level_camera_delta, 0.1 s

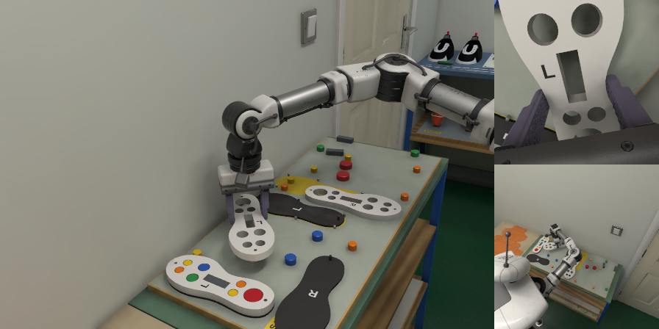R -27 544 856, 0 100 0, -99 0 -17, 61. Base. Camera 623, -2 44 90, 100 5 0

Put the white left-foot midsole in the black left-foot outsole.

R512491504500470500492 B500500500
